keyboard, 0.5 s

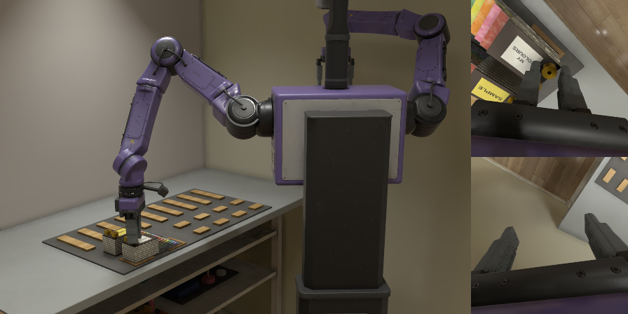R 337 216 1935, 0 100 0, -100 0 -1, 94. L -293 593 1494, 0 100 0, -10 0 -100, 28. Base. Camera 678, 0 24 97, 100 1 0

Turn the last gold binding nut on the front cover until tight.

L> f1 e2 x18
